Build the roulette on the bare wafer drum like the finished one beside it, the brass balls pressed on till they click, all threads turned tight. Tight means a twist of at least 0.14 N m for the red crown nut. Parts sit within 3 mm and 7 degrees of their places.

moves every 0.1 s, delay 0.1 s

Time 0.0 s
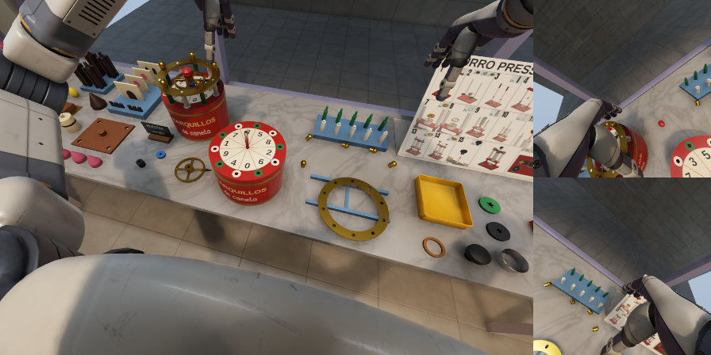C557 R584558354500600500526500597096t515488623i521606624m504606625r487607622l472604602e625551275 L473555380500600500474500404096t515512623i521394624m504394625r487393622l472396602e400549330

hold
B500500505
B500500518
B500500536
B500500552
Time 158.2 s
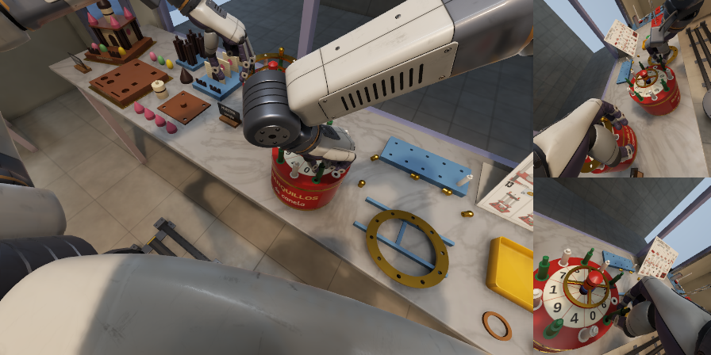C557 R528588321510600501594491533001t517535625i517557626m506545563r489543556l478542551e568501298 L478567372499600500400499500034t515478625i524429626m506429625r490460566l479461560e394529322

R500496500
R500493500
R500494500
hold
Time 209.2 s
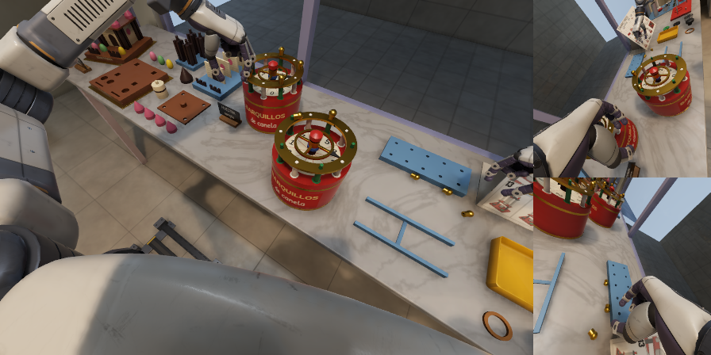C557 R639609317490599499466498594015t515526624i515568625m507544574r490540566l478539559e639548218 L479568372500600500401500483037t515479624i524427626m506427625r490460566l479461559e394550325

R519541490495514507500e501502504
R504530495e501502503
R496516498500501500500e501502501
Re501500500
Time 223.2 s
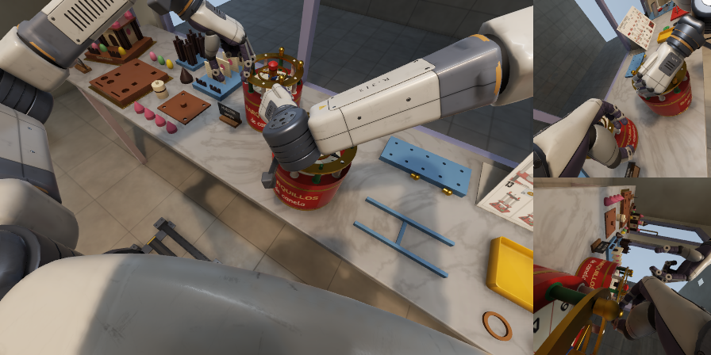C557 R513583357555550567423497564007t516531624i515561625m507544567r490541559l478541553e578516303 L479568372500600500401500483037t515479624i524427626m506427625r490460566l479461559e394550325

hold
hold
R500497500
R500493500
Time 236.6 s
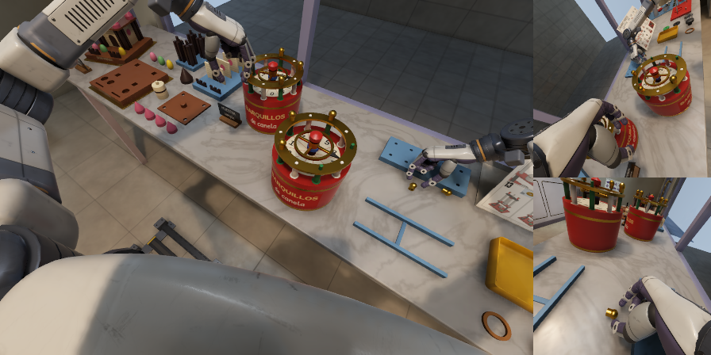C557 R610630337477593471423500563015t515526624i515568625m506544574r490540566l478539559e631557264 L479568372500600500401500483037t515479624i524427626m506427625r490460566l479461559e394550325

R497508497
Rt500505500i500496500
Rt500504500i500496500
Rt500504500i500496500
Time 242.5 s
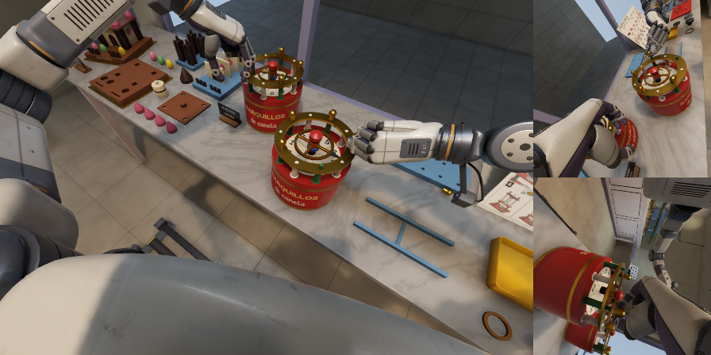C557 R548582334470549582406500466005t515532624i516561625m507544566r490542559l478540554e638552243 L479568372500600500401500483037t515479624i524427626m506427625r490460566l479461559e394550325

R500503499
R500502499
R500503500
R500505500
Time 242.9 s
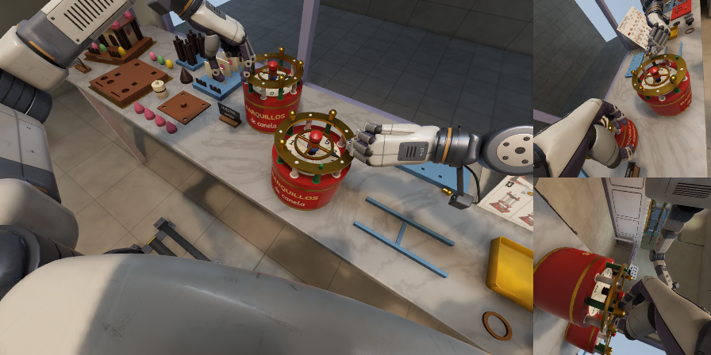C557 R548583334470549582406500466005t515532624i516561625m507544566r490542559l478540554e638553243 L479568372500600500401500483037t515479624i524427626m506427625r490460566l479461559e394550325

R500506500
R501504500
R501502500
R500501500
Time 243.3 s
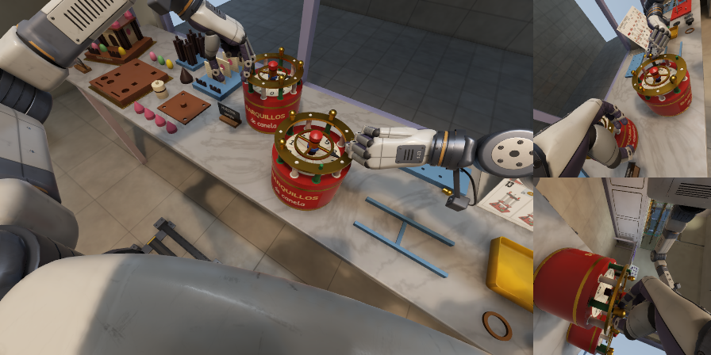C557 R548585334470549582406500466005t515533624i516561625m507544566r490542559l478540554e638553243 L479568372500600500401500483037t515479624i524427626m506427625r490460566l479461559e394550325

hold
hold
R500499500t501502500i500498500
R500498500t500501500i499500500
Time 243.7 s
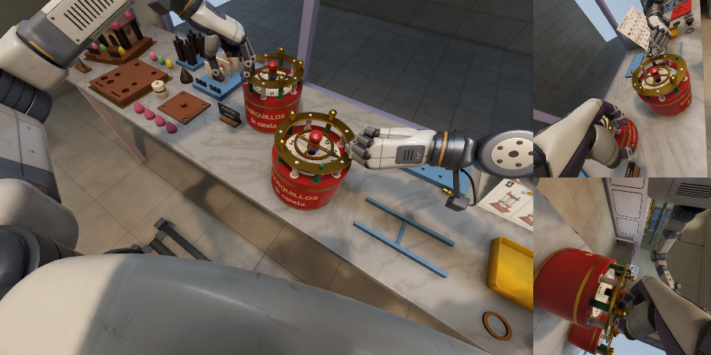C557 R548585334470549582406500466005t515533624i516561625m507544566r490542559l478540554e638553243 L479568372500600500401500483037t515479624i524427626m506427625r490460566l479461559e394550325

R500498500t500498500i500502500
R501496500t499500500i500500499
R504487500499502499500t500498500i501502500
R511479500496505499500t500496500i500504500
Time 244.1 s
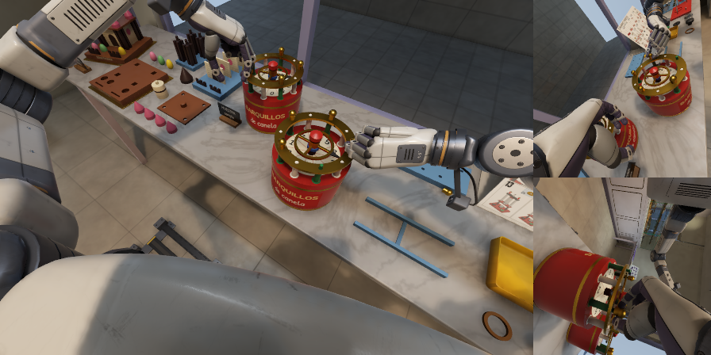C557 R548584334470549582406500466007t515531624i516562625m507544566r490542559l478540554e638552243 L479568372500600500401500483037t515479624i524427626m506427625r490460566l479461559e394550325

R530482499487512497500t500491500i500509500m500500502r500500502l500500502
R550491499479519495500i499507500m500501504r500500503e502480480
R563496500475524495500m500500506r500501503e502481479
R567497500475524496500m500499505r500500502l500500502
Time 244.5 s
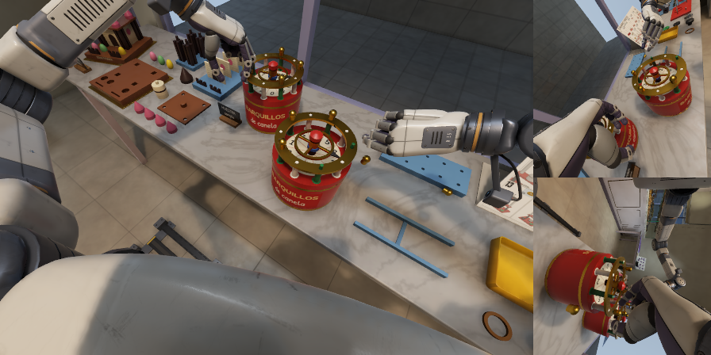C557 R563578333489566574401500485019t515523624i515571625m507544569r490542561l478540556e639545236 L479568372500600500401500483037t515479624i524427626m506427625r490460566l479461559e394550325

R569498501475523498500m500499504r500500502
R568500501476522500500l500500502
R567507501477521502500r500500502
R565517501478520503500
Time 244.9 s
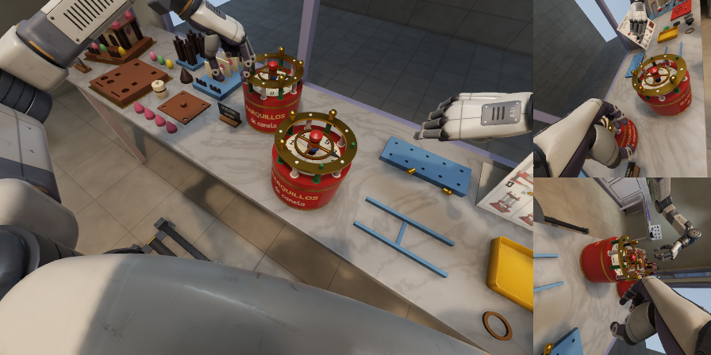C557 R592579332510588547402502518020t515522624i515571625m507543574r490542563l478540558e639543232 L479568372500600500401500483037t515479624i524427626m506427625r490460566l479461559e394550325

R558532501480519504500r500499501l501500501e499499507
R552544502481517504500r500499501
R546552502483516505500
R541557502485515505500r500499501l500499501
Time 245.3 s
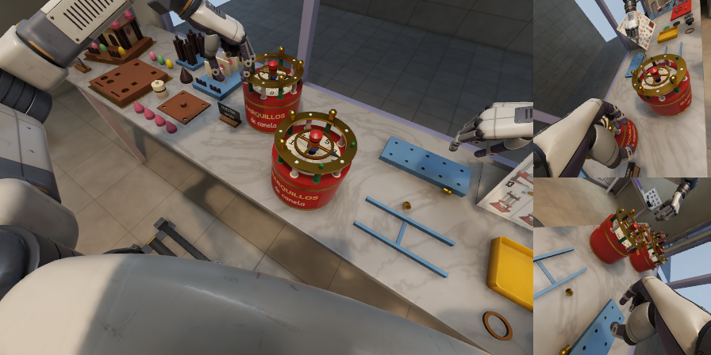C557 R616592331512598517409504541020t515522624i515571625m507543574r490541565l479540559e639544236 L479568372500600500401500483037t515479624i524427626m506427625r490460566l479461559e394550325

R537558501487514505500
R532555501489512504500
R521544500493507503500
R510531500497503501500
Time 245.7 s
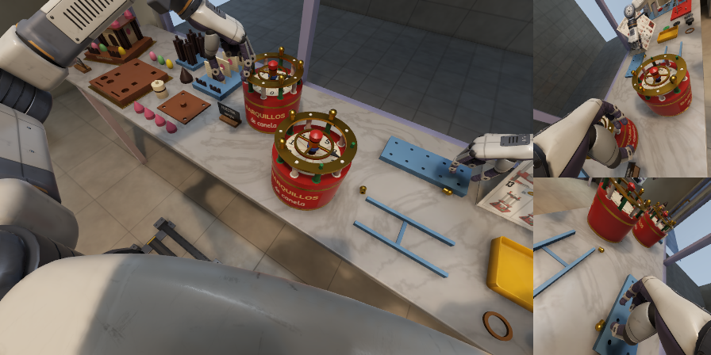C557 R630616331506600498418506557020t515522624i515571625m507543574r490540566l478539560e638550243 L479568372500600500401500483037t515479624i524427626m506427625r490460566l479461559e394550325

R503516499e499502503
hold
R500500500
hold
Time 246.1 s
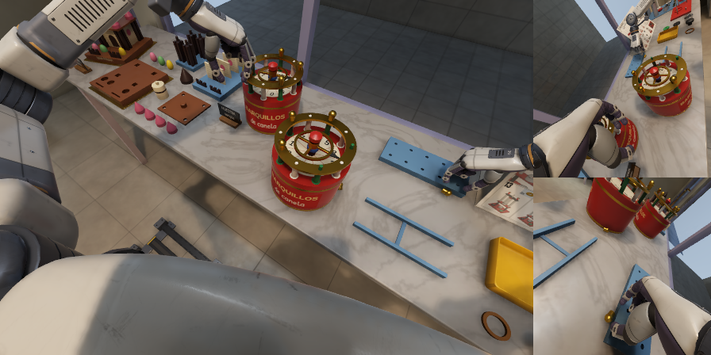C557 R631623331506600496419507558020t515522624i515571625m507543574r490540566l478539560e638552244 L479569372500600500401500483037t515479624i524427626m506427625r490460566l479461559e394550325

hold
hold
hold
R500510500500502500500
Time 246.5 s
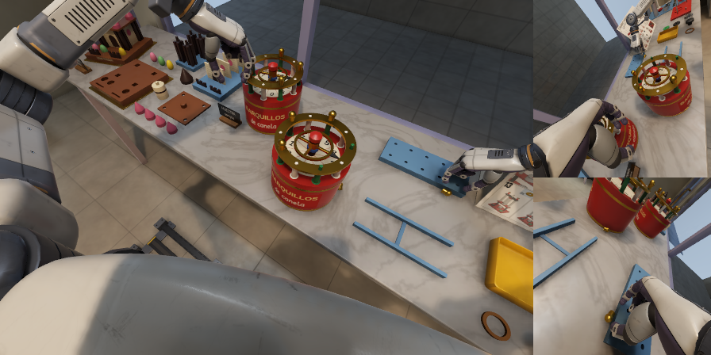C557 R631623331506600496419507558020t515522624i515571625m507543574r490540566l478539560e637552244 L479569372500600500401500483037t515479624i524427626m506427625r490460566l479461559e394550325

R501521500500503500500
R501526499
R501522500500501500500t501505500i500496500
R500513500
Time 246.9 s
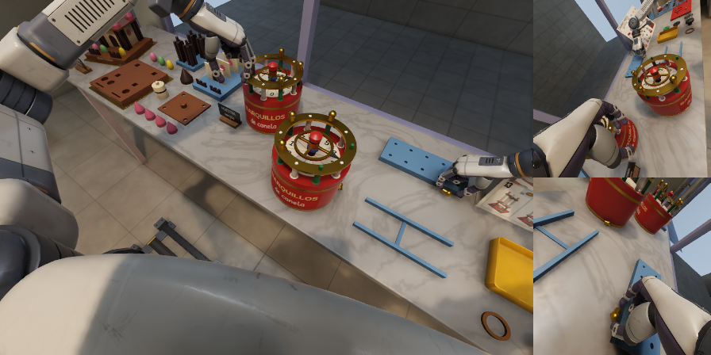C557 R632632331506600496420507560019t515523624i515571625m507543574r490540566l478539560e637555245 L479569372500600500401500483037t515479624i524427626m506427625r490460566l479461559e394550325

Rt500505500i500496500
Rt500504500i500496500
Rt500504500i500496500
Rt500504500i500495500
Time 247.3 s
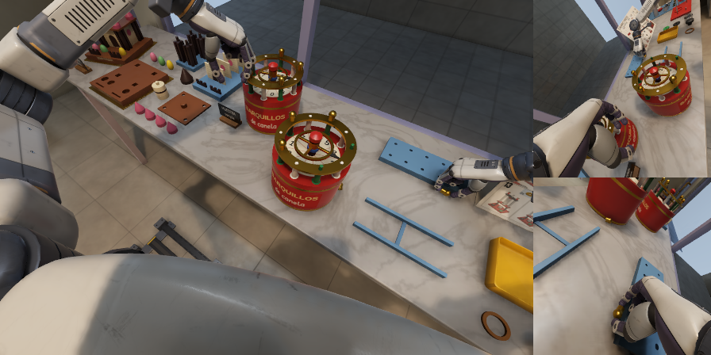C557 R632633331506600496420507560011t515528624i515566625m507543574r490540566l478539560e637556246 L479569372500600500401500483037t515479624i524427626m506427625r490460566l479461559e394550325

Rt500499500i500497500
Rt500503499i500496499
Rt500508498i501492498m500500498r500500497l501500498
Rt501513497i502489497m500500497
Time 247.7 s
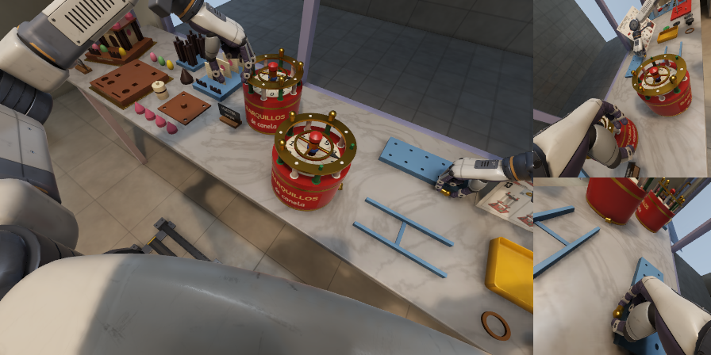C557 R632633331506600496420507560010t515529624i515564625m507543574r490540565l479539559e637556246 L479569372500600500401500483037t515479624i524427626m506427625r490460566l479461559e394550325

Rt501510498i501492498m500500497r500500497l501501497
Rt501506499i501495499m500500497r500500497l501500497
R500498500m500500497
R500490499500497500500m500500497r500500497l500500498
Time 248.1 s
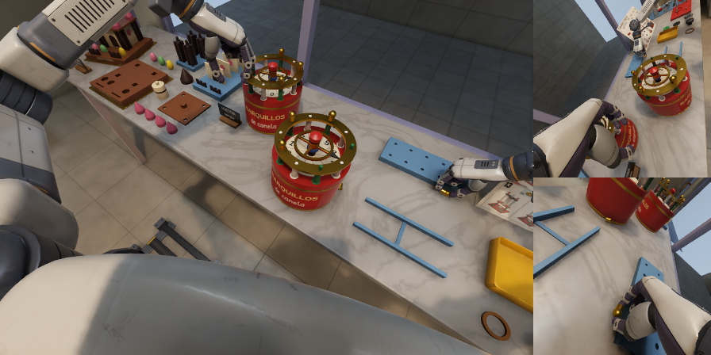C557 R632633331506600496420507560008t515530624i515564625m507544570r490540562l479539556e637556246 L479569372500600500401500483037t515479624i524427626m506427625r490460566l479461559e394550325

R499483499500492500500t500505499i500495499m500500497l500501498
R498486497500479500500r499501498e498495511
R496494494500466500500l500501499e495499521
R496499493500458500500e493502529
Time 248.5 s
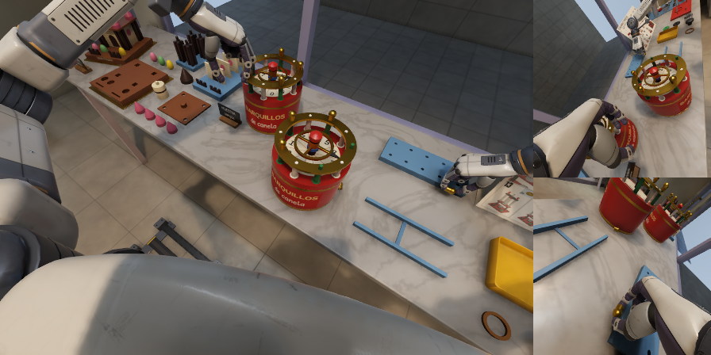C557 R631627329507600498407507536008t515530625i515564626m507544567r490541559l479540554e636553249 L479568372500600500401500483037t515479624i524427626m506427625r490460566l479461559e394550325

R496500493499456500500t500507498i501494498r500501499
R496500493499456500500t500508498i501492498m500501498l500500499
R496500493499457500500t501509497r500501498l500501498
R496500492500457500500t501510497i501490497m500501498
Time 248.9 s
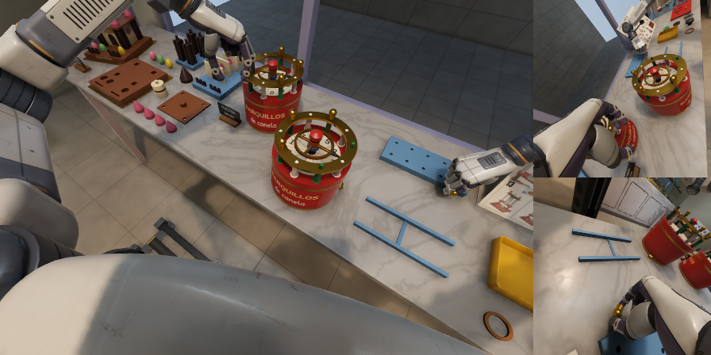C557 R629626327507600502402507483008t515531624i515564625m507544566r490542558l478541553e634554258 L479568372500600500401500483037t515479624i524427626m506427625r490460566l479461559e394550325

R496501493500457500500t501511497i502489497m500500498r500501498e491497519
R496502493500459499500e493496517
R497505494499464499500r500501499e493496513
R498511495499476500500e495501510
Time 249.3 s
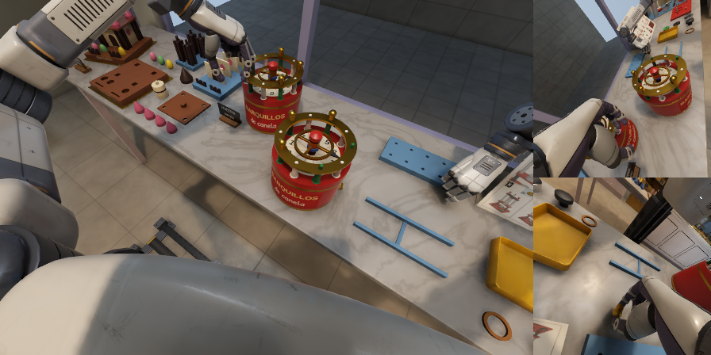C557 R628628324505600506432508427008t515531624i516563625m507544563r490543556l478542551e630554266 L479569372500600500401500483037t515479624i524427626m506427625r490460566l479461559e394550325

R499515498500489500500e497506507
R500512500500497500500
hold
hold
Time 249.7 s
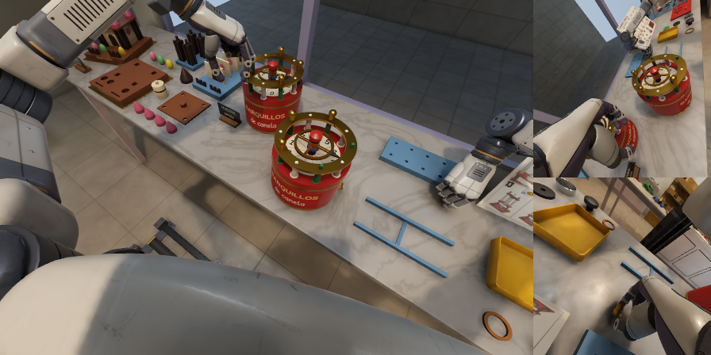C557 R628632323504600506440507420008t515531624i516563625m507544563r490543556l478542551e629556268 L479568372500600500401500483037t515479624i524427626m506427625r490460566l479461559e394550325

hold
R500499500t501505499i501495499
R500498500t500501500i500499500
R500497500t500498500i500502500
R500495500t500496500i500504500
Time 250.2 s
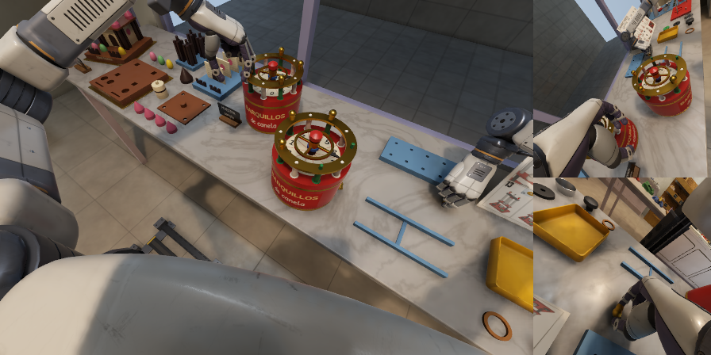C557 R627631323504600506440507420009t515530624i516564626m507544563r490543556l478542551e629555268 L479568372500600500401500483037t515479624i524427626m506427625r490460566l479461559e394550325

R500487500500502500500t500491500i500508500m500499503r500499502l500499501
R501479501499505500500m500500506r500498504l500498504
R502481502498518499500t500495500m499500506r500499503l500499503
R503487504497532499500t500503500i500498500m499500508r500499508l501498507
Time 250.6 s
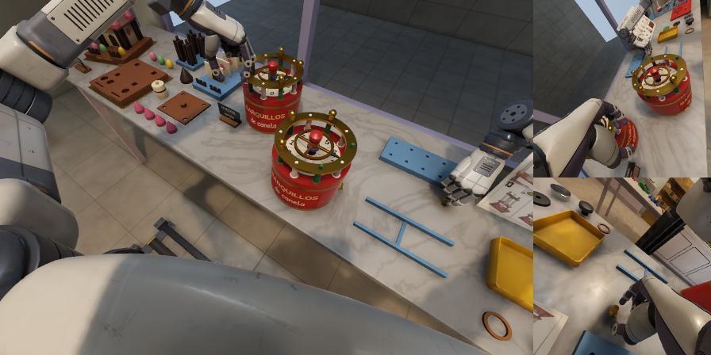C557 R628625323505600504432506427021t515522624i515572626m507544568r490541559l478540554e630553267 L479568372500600500401500483037t515479624i524427626m506427625r490460566l479461559e394550325

R505492505496541499500t500509499i500493499m499500505r500499506l501499504e504497491
R506493505496542500500t500504500i500496500m500500504r500499505l501499504
R505494505496542501500t500504499i500496499m500500501
R505494504496542501500t500498500i499500500m500500501
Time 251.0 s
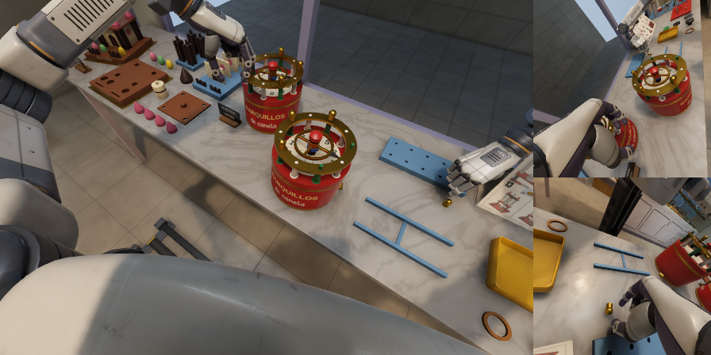C557 R630622325505600495403504477013t515527624i516568625m506544574r490540566l479539559e632553262 L479568372500600500401500483037t515479624i524427626m506427625r490460566l479461559e394550325

R506494505496542501500
R506494505496542502500e509496476
R506494504497542503500e510494473
R506494504498541503500
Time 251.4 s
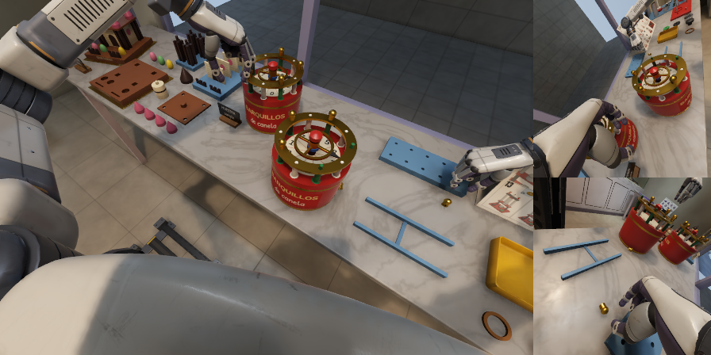C557 R632620327499599488404502529015t515526624i515568625m506544574r490540566l479539559e634553256 L479568372500600500401500483037t515479624i524427626m506427625r490460566l479461559e394550325

R505496503498541503500
R503499502498538503500
R499508498499526503500
R496515496499513501500
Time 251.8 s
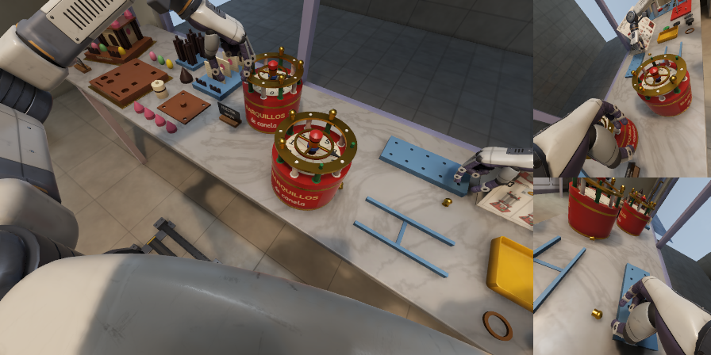C557 R633619328487599489436500577015t515526624i515568625m506544574r490540566l479539559e638551241 L479568372500600500401500483037t515479624i524427626m506427625r490460566l479461559e394550325

R496513496
R498505499500501500500
hold
hold
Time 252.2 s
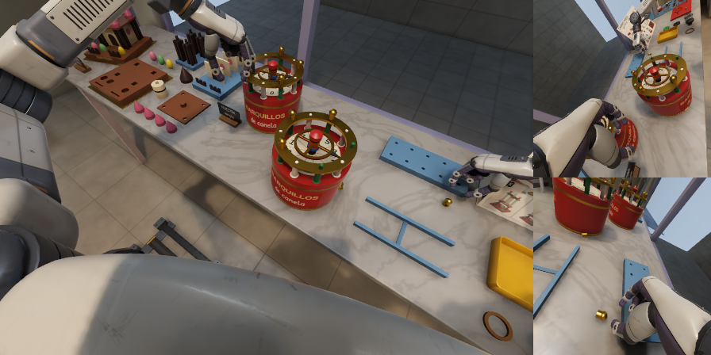C557 R632622327486598489439500579015t515526624i515568625m506544574r490540566l479539559e638552239 L479568372500600500401500483037t515479624i524427626m506427625r490460566l479461559e394550325

R495509494500497500500
R491519489500494500500
R491525489500494500500e500504500
R494522492t500504500i500495500
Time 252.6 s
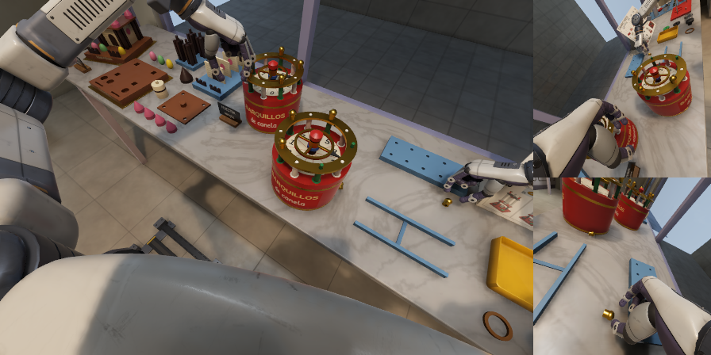C557 R629628323487598488434500575015t515526624i515568625m506544574r490540566l479539559e638553239 L479568372500600500401500483037t515479624i524427626m506427625r490460566l479461559e394550325

R497513497500499500500
R498505498i500495500
Rt500503500i501495500
R500500500t500503500i501495500
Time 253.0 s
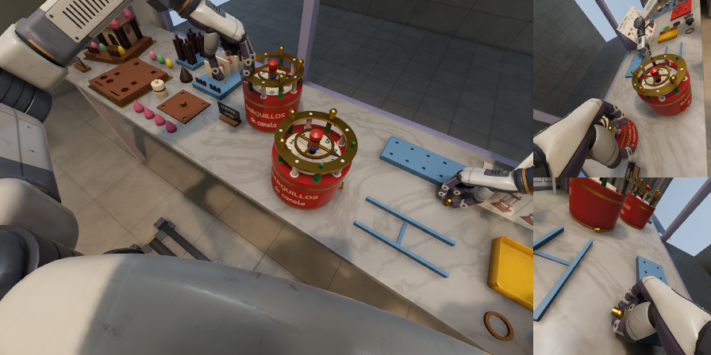C557 R628631322487598488434500575008t515529624i515563626m506544574r490540566l479539559e638553239 L479567372500600500401500483037t515479624i524427626m506427625r490460566l479461559e394550325

Rt500501500i500497500
Rt500503499i500496498
Rt501508498i501492497m500500497r500501498l500501498
Rt501511497i502490497r500500497l501500497
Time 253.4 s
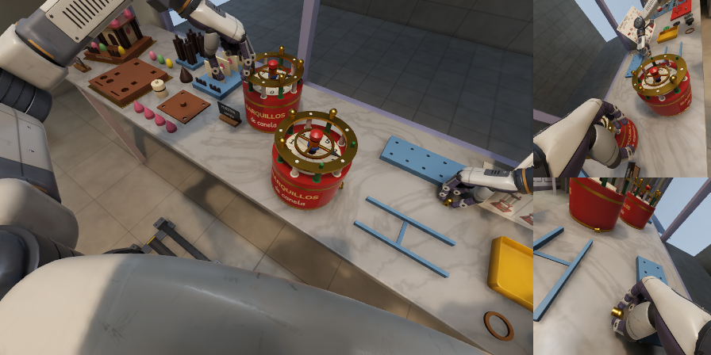C557 R628631323487598488434500575007t515530624i516560625m506544574r490540565l479539559e638554239 L479567372500600500401500483037t515479624i524427626m506427625r490460566l479461559e394550325

Rt501511497m500500497l501500497
R500498500t501512497i501490497m500500497r500500497l501500497
R498488500501499500500m500500497r500500497
R495475500502497499500m500500497l500500498
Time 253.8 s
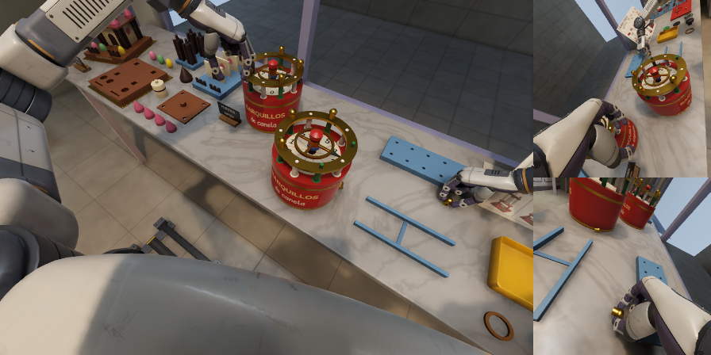C557 R628630323487599489433500574006t515531624i516560625m506544570r490540561l479539555e638553238 L479567372500600500401500483037t515479624i524427626m506427625r490460566l479461559e394550325

R485460499506492496500m500500497r500500497l500500498
R474450497510487494500
R466444497512483493500m500500497r500501497l500501498e502485479
R464443496513482492500
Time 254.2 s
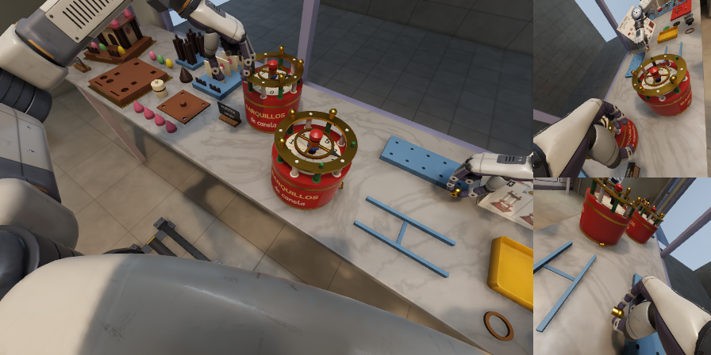C557 R619611322496600499422497562006t515531624i516560625m506544567r491540559l479539553e639549230 L479567372500600500401500483037t515479624i524427626m506427625r490460566l479461559e394550325

R464442497513482492500m500500497
R463444497514481492500r499501499l500501499
R459447497515480493500
R454453495517478494500m500501499l500501499
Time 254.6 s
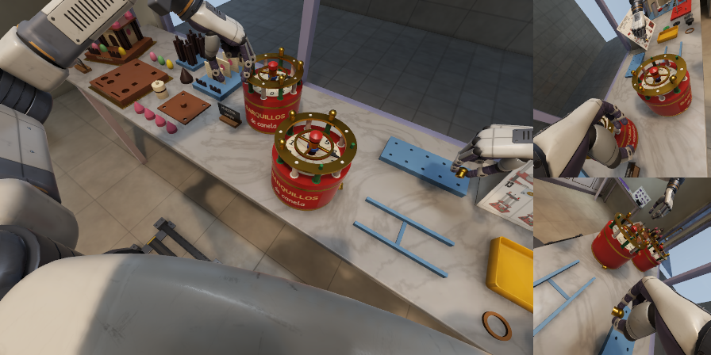C557 R604588322505598520408497538006t515531624i516560625m506544564r490542557l478541552e639546226 L479568372500600500401500483037t515479624i524427626m506427625r490460566l479461559e394550325

R447464495520476495500m500501499r500501499l500501499
R441475495522474497500
R437488495523473499500e500499503
R436496495524472501500e500499507
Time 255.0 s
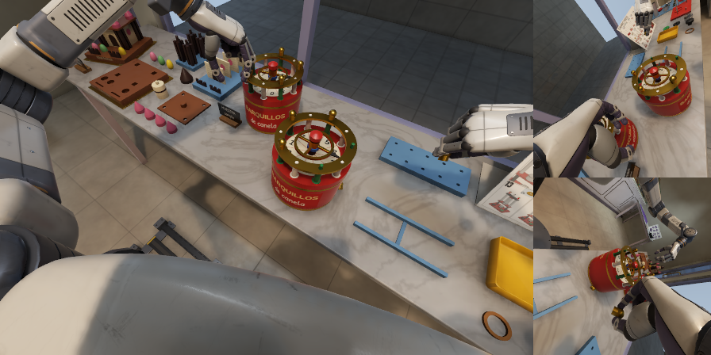C557 R580577321498587550400497502007t515531624i516560625m506545563r490542556l478542551e639545227 L479568372500600500401500483037t515479624i524427626m506427625r490460566l479461559e394550325

R435501495525471503500e500502512
R436503496525470506500e500506519
R437505497525469510500
R439505498525468513500
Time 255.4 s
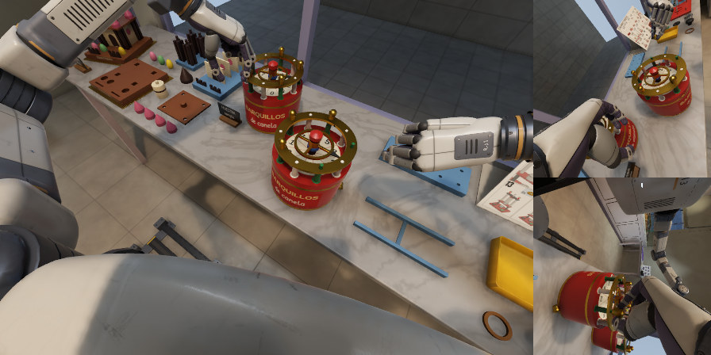C557 R553576320467564570408497460007t515531624i516560625m506545563r490542556l478542551e639547234 L479568372500600500401500483037t515479624i524427626m506427625r490460566l479461559e394550325

R442505500525468515500
R448506501523470515500
R463511501516478511500e488539534
R479515500509488507500e490535518
